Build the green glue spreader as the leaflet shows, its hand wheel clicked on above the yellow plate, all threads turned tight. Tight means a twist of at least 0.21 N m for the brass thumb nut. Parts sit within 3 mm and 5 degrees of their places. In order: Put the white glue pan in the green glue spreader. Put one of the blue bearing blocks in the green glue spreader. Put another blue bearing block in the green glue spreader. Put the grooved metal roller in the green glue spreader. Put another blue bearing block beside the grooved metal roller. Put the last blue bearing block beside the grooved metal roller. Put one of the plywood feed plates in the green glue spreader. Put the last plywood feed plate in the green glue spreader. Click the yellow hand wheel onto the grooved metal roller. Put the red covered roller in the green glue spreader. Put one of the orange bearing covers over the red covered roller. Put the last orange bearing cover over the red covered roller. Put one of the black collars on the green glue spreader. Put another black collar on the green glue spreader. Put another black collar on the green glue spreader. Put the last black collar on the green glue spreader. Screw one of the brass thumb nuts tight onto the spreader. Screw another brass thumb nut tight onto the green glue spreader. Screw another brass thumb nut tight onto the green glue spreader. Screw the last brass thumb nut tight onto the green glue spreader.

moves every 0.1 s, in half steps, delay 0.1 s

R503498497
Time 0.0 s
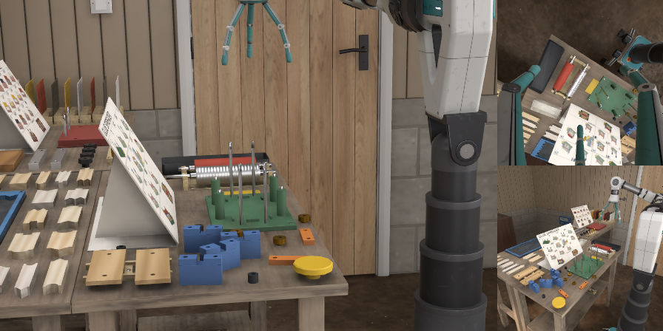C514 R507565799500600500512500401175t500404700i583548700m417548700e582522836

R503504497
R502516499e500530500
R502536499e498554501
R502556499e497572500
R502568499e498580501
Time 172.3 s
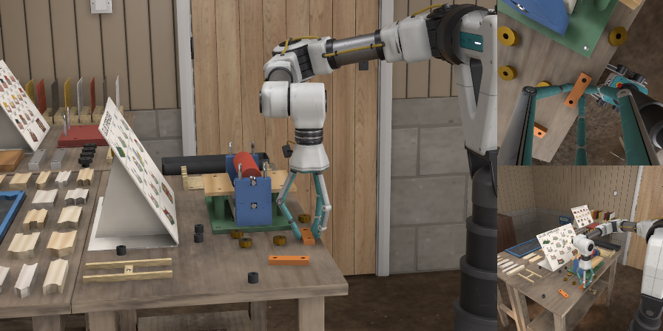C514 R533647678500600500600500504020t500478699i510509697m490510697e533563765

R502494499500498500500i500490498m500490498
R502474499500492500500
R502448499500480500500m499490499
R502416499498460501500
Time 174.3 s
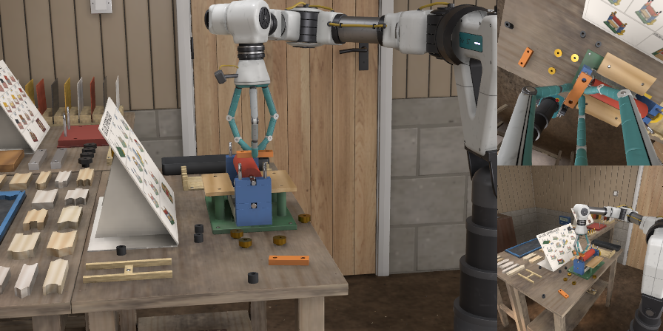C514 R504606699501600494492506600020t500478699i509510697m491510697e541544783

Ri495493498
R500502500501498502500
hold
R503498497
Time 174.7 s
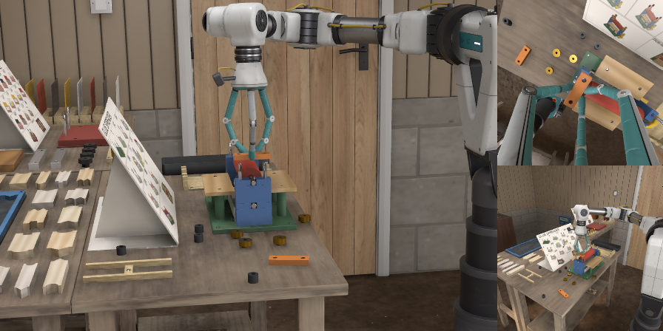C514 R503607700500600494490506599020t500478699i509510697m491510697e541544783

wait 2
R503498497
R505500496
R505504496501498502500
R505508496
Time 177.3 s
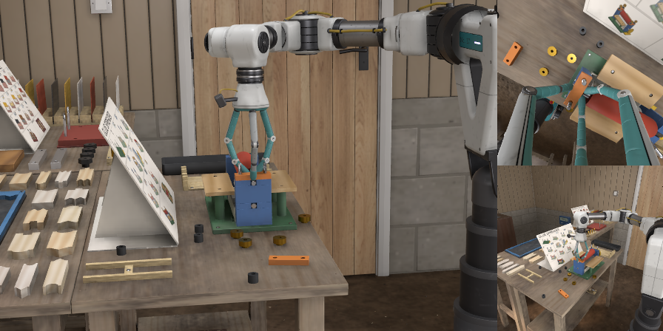C514 R503618699500600495489505599020t500478699i509510697m491510696e541548783

Rt500509498i496494498m503494498
Rt500503499i499498499m501498499
Rt500499500i501500500m499500500
Rt500499500i501501500m499501500
Rt500499500i502501500m498501500
R502498499t500498500i503501500m497501500
Rt500494500i508503501m492503501
Rt500493500i511503502m489503502
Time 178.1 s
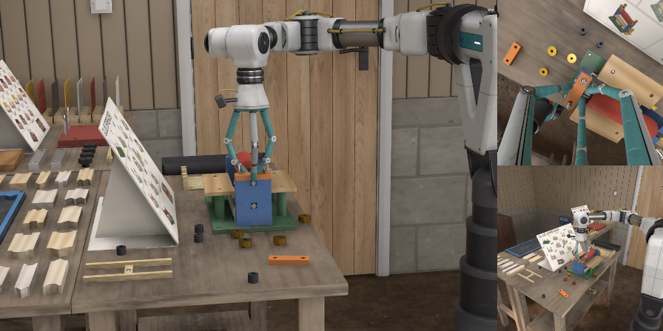C514 R503618699500600495489505599029t500473699i513512697m487512697e541548783

Rt500496500i511503502m490503502
Rt500501501m493501502
R502494499t500500501i506501501m494501501
R502474499
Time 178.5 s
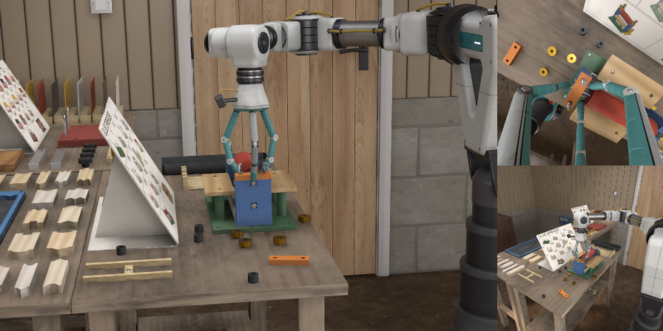C514 R503618699500600495489505599045t500470700i524515699m475515699e541548783

R503450497500502500500
R507422486502504499500
R512412471502508499500
R521444439503510500500
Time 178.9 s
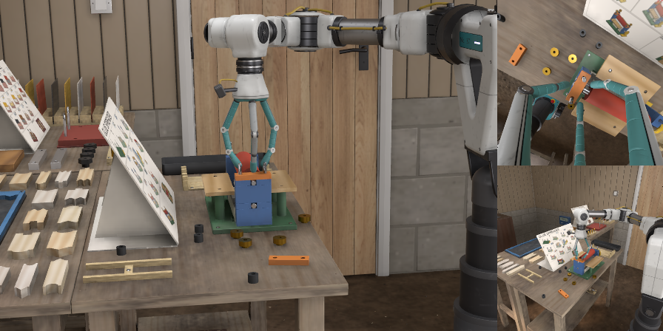C514 R503609698500600495491505599049t500469700i527515699m473515699e540545782

R528490408503510500500
R537530388504510499500
R539550378504510499500
R539556375503510500500
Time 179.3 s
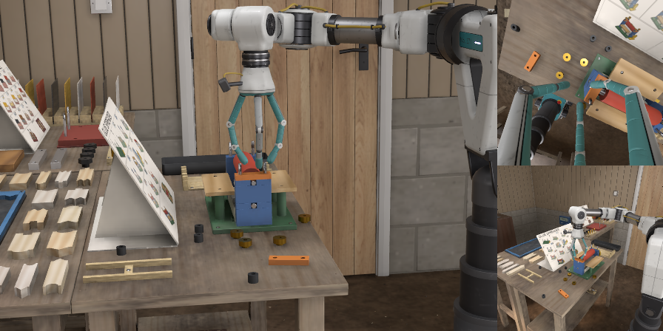C514 R508610684500600497497503600049t500469700i527515699m473515699e533545770

R540558376503510500500e459522402
R540560376501510502500
R539558375501510502500
R539558375501510502500
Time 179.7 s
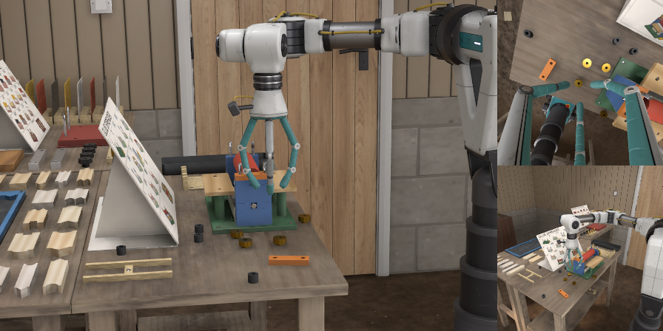C514 R514620662500600499503501600049t500469700i527515699m473515699e527548753

R540558376500510500500
R537566390500510500500
R531574406502510499500
R521574436501508502500
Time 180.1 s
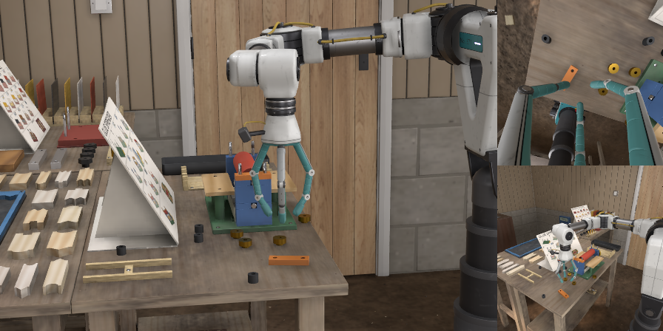C514 R518629647500600500507500600049t500469700i527515699m473515699e524554736

R514568464
R507552486
R503538497498502501500
R502522499
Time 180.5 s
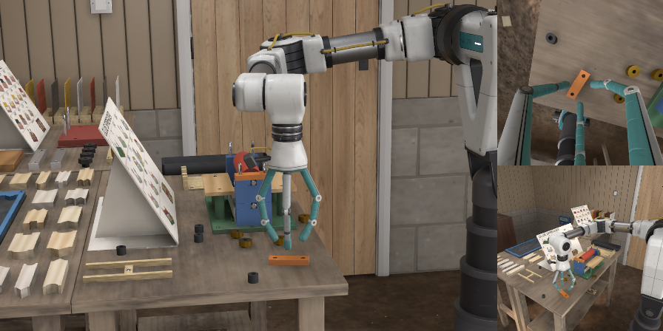C514 R520639643500600500510500600049t500469700i527515699m473515699e524559731

hold
hold
hold
hold
R503512500502502499500
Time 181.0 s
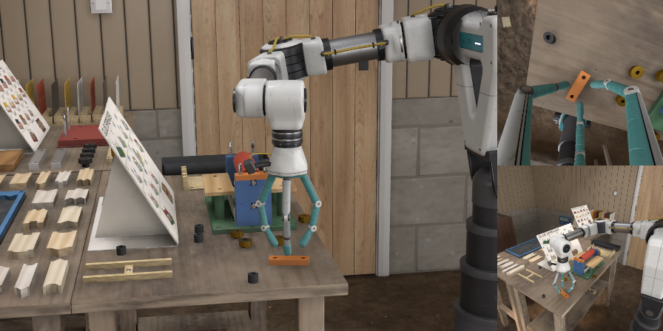C514 R520641643500600500510500599049t500469700i527515699m473515699e524560732

R503526500
R503536500
R502536499
R503524497
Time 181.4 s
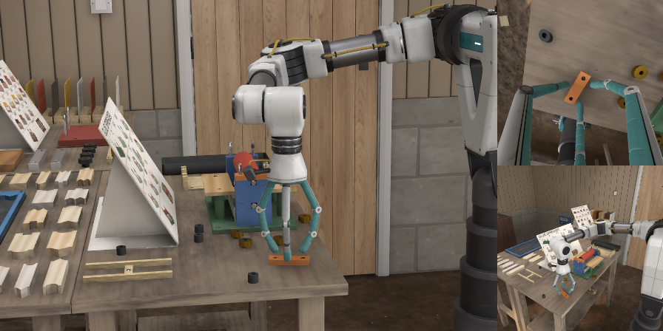C514 R520645643500600500511500599049t500469700i527515699m473515699e525562731

hold
R502504499
Rt500504499i498499500m502499500
Rt500510499i493496500m507496500
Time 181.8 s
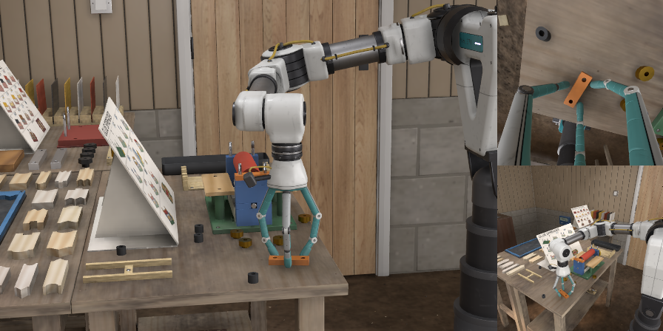C514 R520647643500600500511500599048t500470700i526515699m473515699e525563731

Rt500513500i490494500m510494500
Rt500504500i491495500m509495500
Rt500498500i501500500m504498500
Rt500502499i499499499m500499499
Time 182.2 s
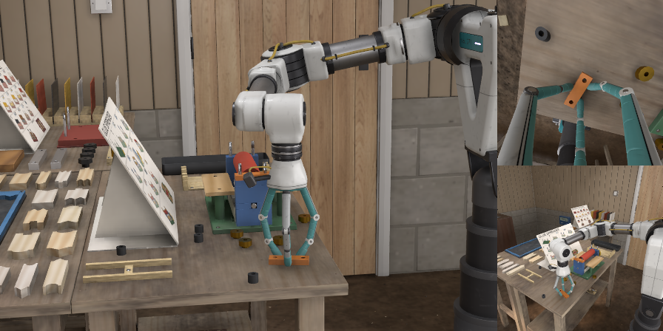C514 R520647643500600500511500599031t500476700i518511700m482511700e525563731

Rt500510498i494496498m503497498
Rt500514497i486492496m511493496
Rt500515496i484489494m517489494
Ri488489495
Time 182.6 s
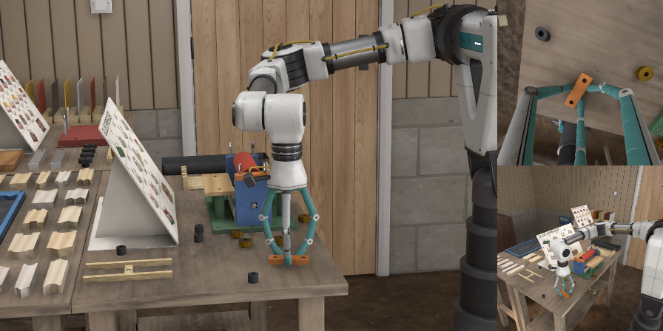C514 R520647643500600500511500599022t500479699i510511698m489511697e525563731

Ri496489497m506489497
Ri494491498m504491498
Ri494491497
hold
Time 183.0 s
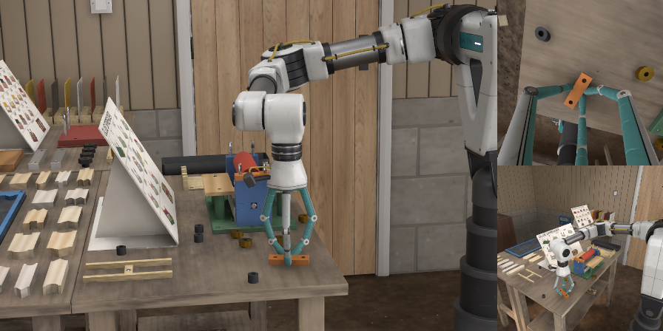C514 R520647643500600500511500599018t500479700i508510697m493510697e525563731

hold
R503474497500508500500
R503446500501520502500
R501414510501542502500
R498394525501564502500
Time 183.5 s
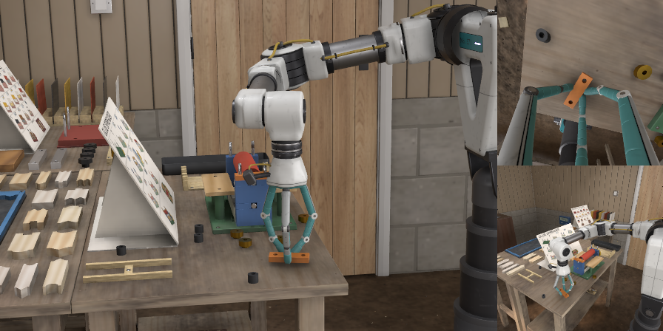C514 R520643643500600500516500599018t500479700i507511697m493510697e524560732

R491392553503580500500
R485396580503588500500
R481402599503592500500
R480406608503592500500
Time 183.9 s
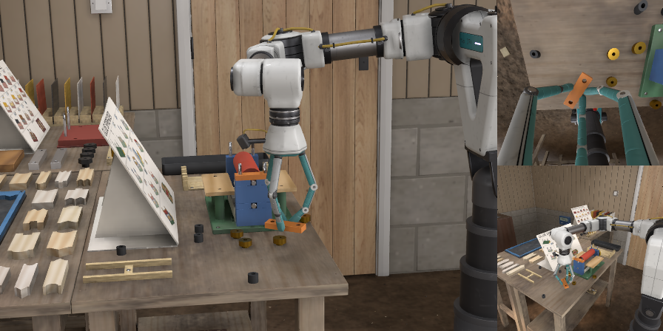C514 R518627652500600501554499584018t500479700i507511697m493510697e524553742

R480410611503594500500
R479416612503592500500e525454601
R477424616504592502500
R477434619504592502500
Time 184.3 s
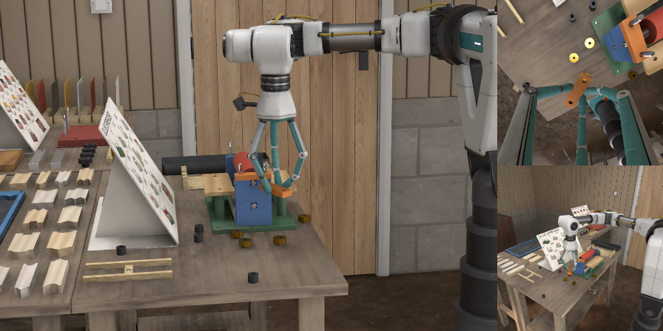C514 R515613669500600502588499548018t500479700i507511697m493510697e528546758

R478448623503592503500
R476460627503592503500
R476472633503592503500
R473482636503592503500
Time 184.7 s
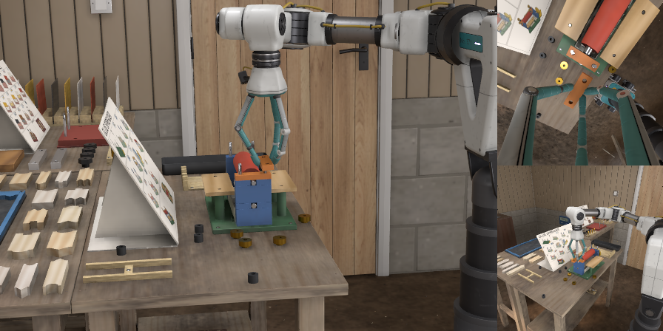C514 R511606689500600503600500500018t500479700i507511697m493510697e535542774

R473490639503594503500
R474494640503592503500i496490497
R474496640503592503500
R474498640504592505500
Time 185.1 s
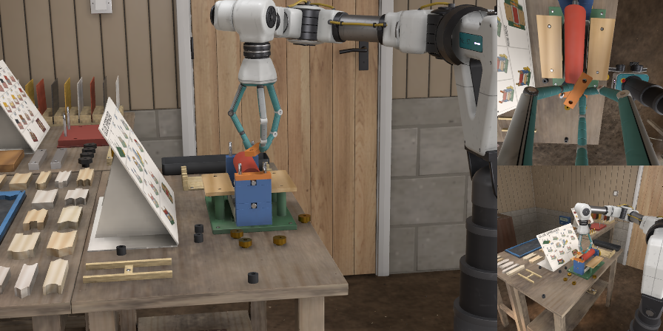C514 R506604710500600504588502452018t500479700i508510697m493510697e546543789

R474498640504592505500e574498578
R474498640504592505500e573496571
R473498639502590506500
R476498633502586506500
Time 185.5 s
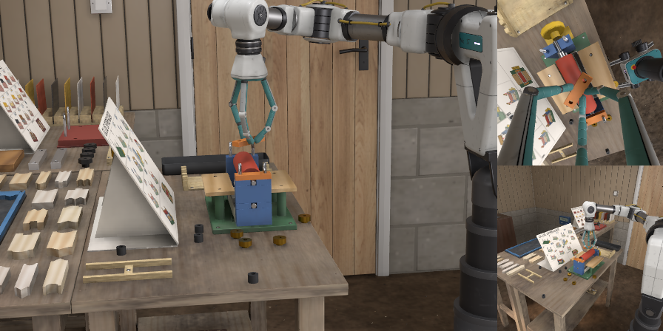C514 R502604733500600505554504416018t500479700i508510697m493510697e557542800

R479498615502574506500
R484502591503560503500
R489508560503540503500
R495514534501524502500
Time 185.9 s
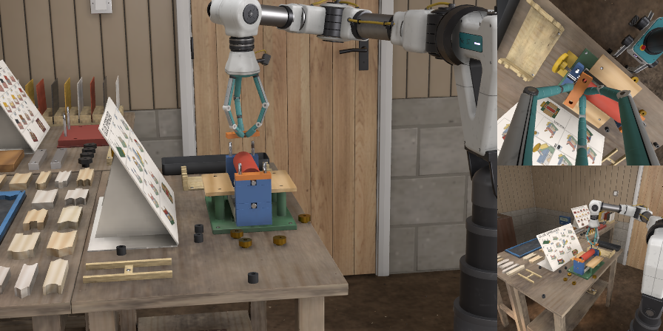C514 R498605750500600506518506402018t500479700i508510697m493510697e564543806

R499512514501512502500
R501506504
hold
hold
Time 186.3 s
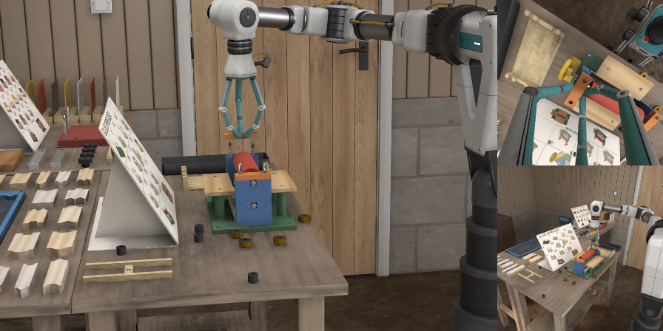C514 R498607754500600506510506401018t500479700i508510697m493510697e565543807

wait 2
R503500497501498502500
R503504497
R504508499
R504510499
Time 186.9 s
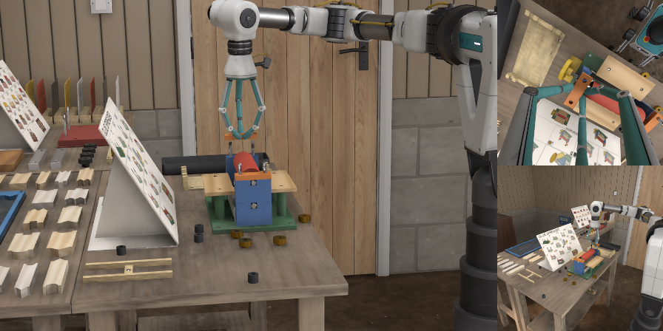C514 R498607754499600507511507401018t500479700i508510697m493510697e565544807

R504512499
R503512497
R502512499
R502514499
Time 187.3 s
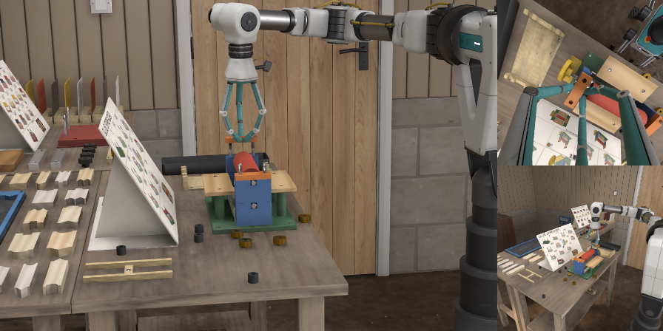C514 R498609754499600507511507401018t500479700i508510697m493510697e565544807

R502514499
R502514499
R503512497
R503512497
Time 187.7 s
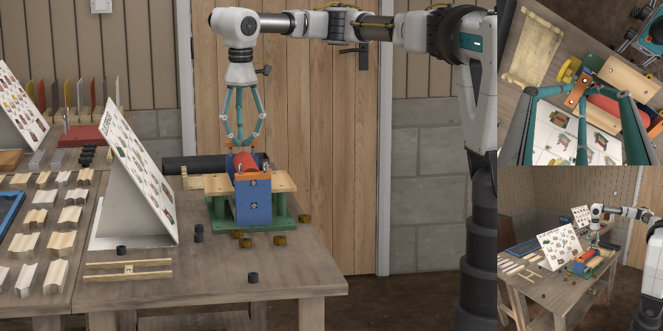C514 R498612754499600507511507401018t500479700i508511697m493511697e565545807

R503512497
R502514499
R502514499
R502518499
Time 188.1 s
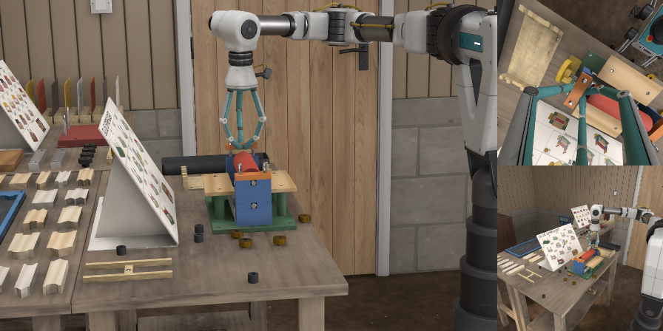C514 R498614754499600507511507401018t500479700i508510697m493510696e566546807

R502492499
hold
hold
hold
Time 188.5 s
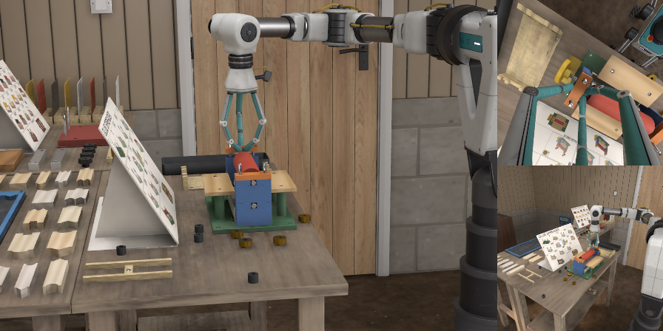C514 R498614754499600507511507401018t500479700i508511697m493510697e566546807

R502496499
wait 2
R504498499
hold
R504498502
R501498502
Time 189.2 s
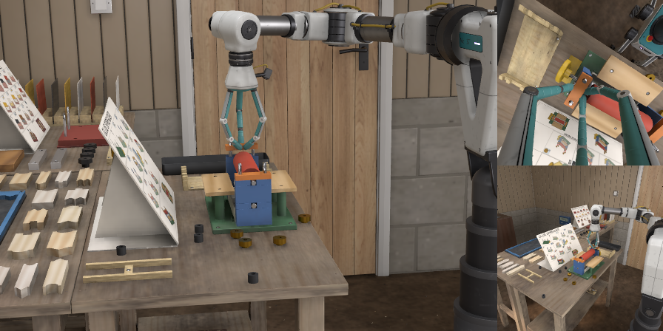C514 R498614754499600507511507401018t500479699i508511697m493511697e566546807

R500498500
R499498498i497489498m505491497
R500498497
R500500497
R503504497
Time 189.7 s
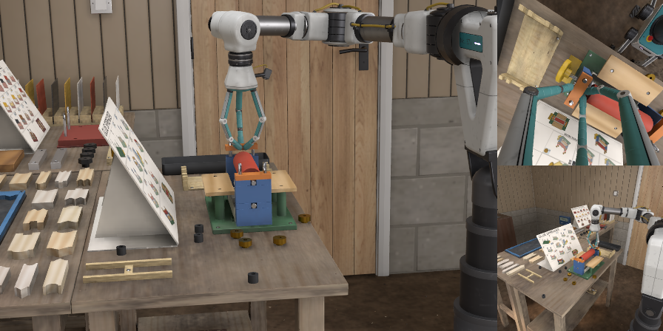C514 R498614754499600507511507401018t500479700i508511697m493511696e565546807

R503508500
R503512500500498500500
R503512500i494491497m504491498
R503512500
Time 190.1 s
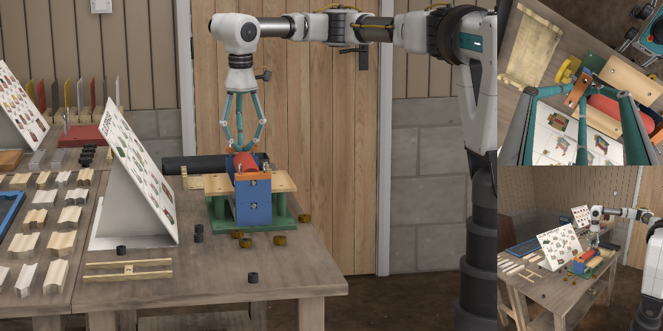C514 R498615754499600507511507401018t500479699i508511697m493511696e566546807

R503512500
R502512499
R502510499
hold
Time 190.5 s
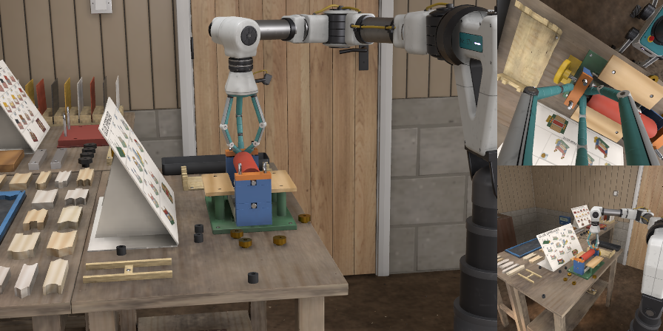C514 R498618754499600507512507401018t500479699i507511697m493511697e566547807

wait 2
Rt500507498i498495499m502495499
Rt500501500i500500501m500500501
Rt500499500i501500500m499500500
Rt500498500i502500500m498501500
Rt500498500i502500500m497501500
Rt500497500i503501500m497501500
Rt500492500i513504501m486504502
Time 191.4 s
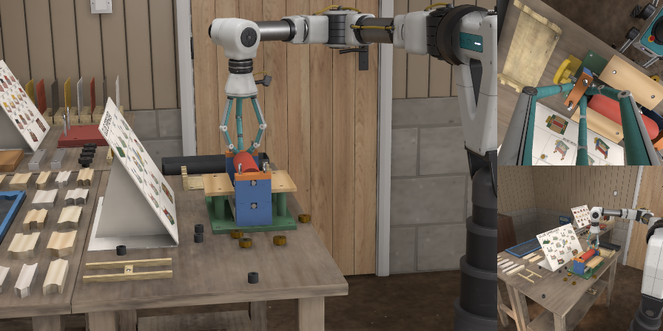C514 R498618754499600507512507401024t500476700i509513697m491513697e566547807

Rt500494500i518503502m484503502
Rt500497500i513502502m488502502
Ri505500501m495500501
R503482497t500506500i497497501m502497501
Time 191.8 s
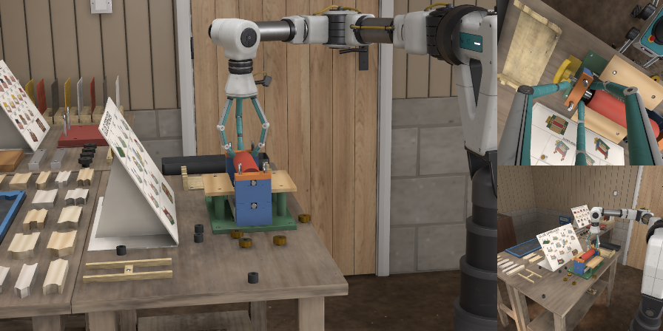C514 R498618754499600507512507401046t500470700i526516699m476516699e566547807

R503458497i496497500
R498438483500498500500t500506500i496497500m504497500
R489432457499494498500t500502499
R477446422499490498500t500506498i492495498m507495498
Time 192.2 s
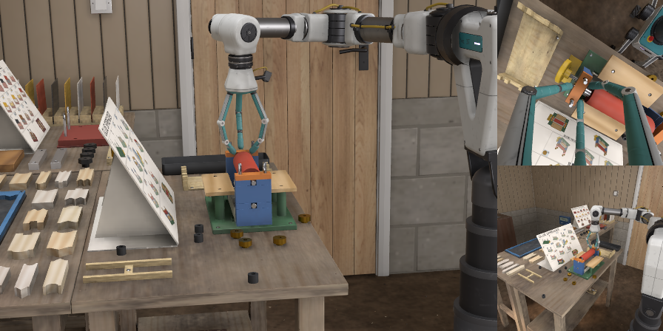C514 R497611752499600506512506401035t500477699i521512700m479512700e564545806

R467474390499488498500t500510497i487492496m512492496
R460498370499488498500t500500501i499499500m501499500e415498425
R458514358497490500500m496503502e412502415
R455518355497490500500
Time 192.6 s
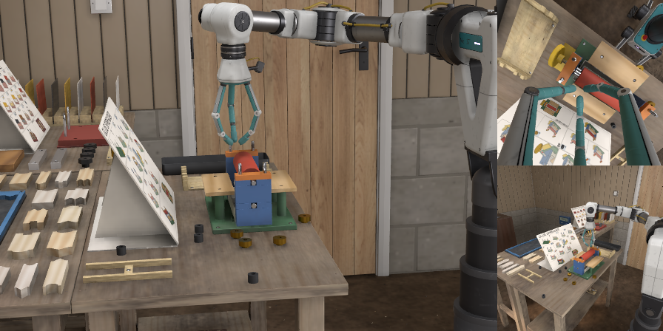C514 R492609737500600506518505402022t500481699i515508698m486508698e551544795

R457522354497490500500
R454520354496488501500
R455522353496488501500i501501500
R457522354496488501500
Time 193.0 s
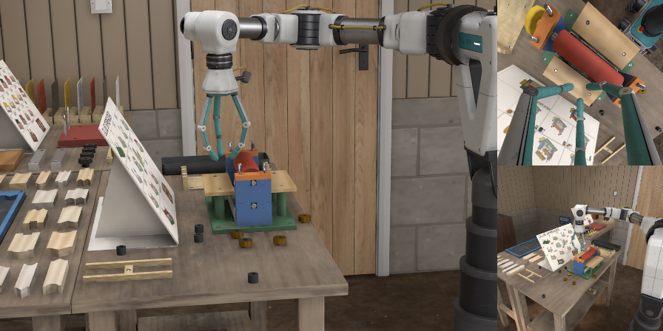C514 R485612715500600504524504403030t500478700i518510699m482511700e538546779

R457522354497488500500
R457528357497488500500
R458538361496488501500
R465560382497488503500
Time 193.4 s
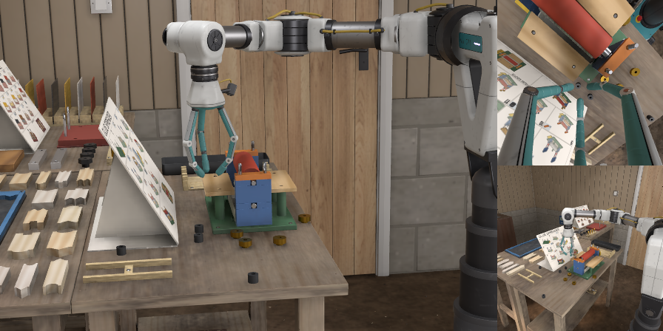C514 R477616693501600503530502405031t500478700i519511699m482511700e529548760

R476590415497488503500
R488606450497490503500
R496602477497492503500
R501582492497494503500
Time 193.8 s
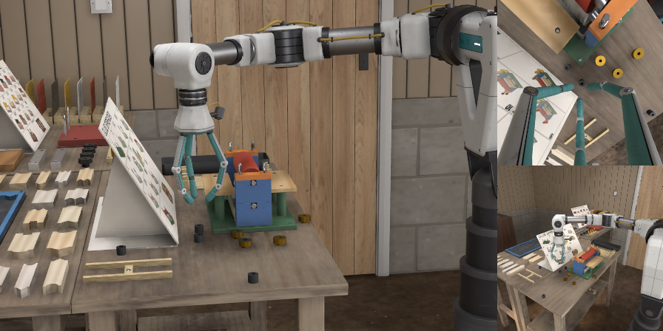C514 R473630679501600501535501407031t500478700i519511699m482511700e526555750

R502558496498496501500
R503536497
R502520499
hold
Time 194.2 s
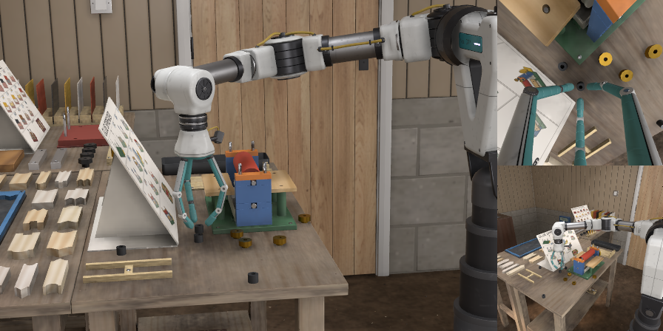C514 R473640679500600500537500407031t500478700i519511699m482511700e527559749

hold
hold
hold
R504512499
R504524499
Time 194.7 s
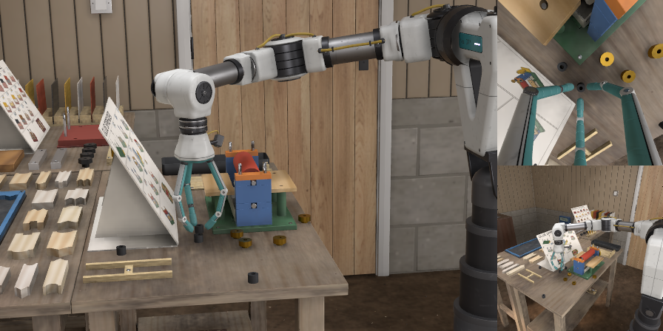C514 R473640679500600500537500407031t500478700i519511699m482511700e527560749

R504536499
R503536497
R503526497
hold
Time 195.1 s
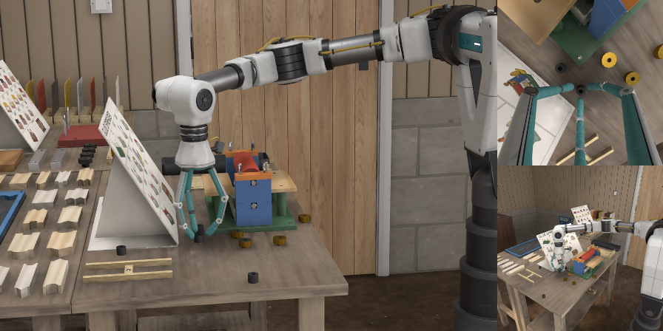C514 R473646679500600500537500407031t500478700i519511699m482511700e527562749

hold
Rt500503500i498499500m503498500
Rt500509500i493496500m507496500
Rt500511500i490494500m509495500
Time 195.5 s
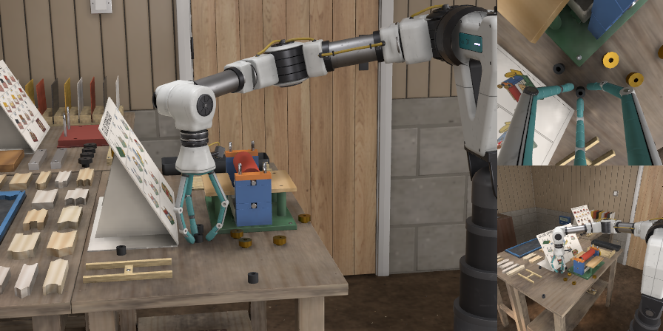C514 R473647679500600500537500407028t500480700i518511699m483510700e527563749

Rt500505500i496498500m505497500
Rm502499499
Rt500505498i494497498m507496497
Rt500510496i488493495m511493495
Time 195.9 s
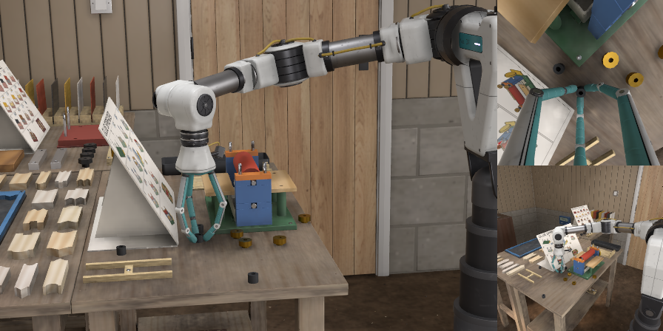C514 R473647679500600500537500407017t500486700i514508700m488507700e527563749

Rt500508497i489494496m510494496
Ri490494496
hold
Rm510495497
hold
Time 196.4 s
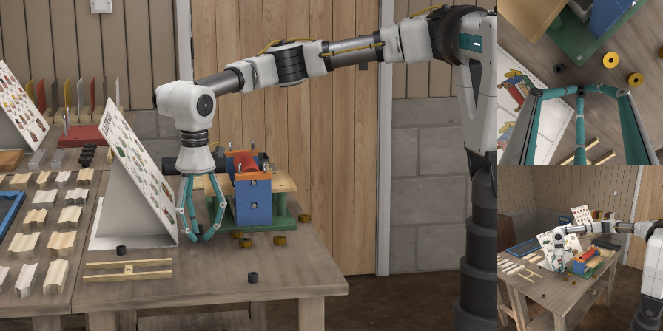C514 R473647679500600500537500407014t500488699i513508699m489506699e527563749

hold
R502476499500492500500
R502452499500482500500
R502424499500462500500
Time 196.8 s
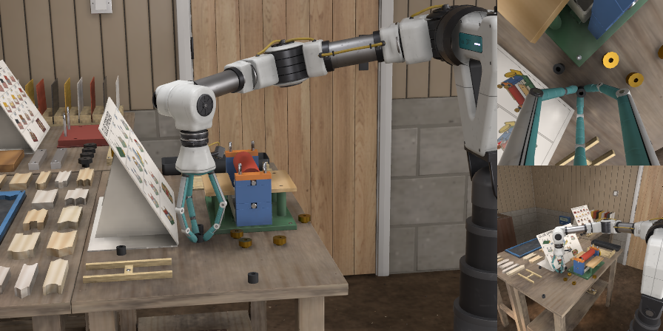C514 R473646679500600500539500408014t500488699i513508699m489507699e527562749

R504406499500442500500
R506396500500426500500
R508392503500418500500
R516396510500414500500
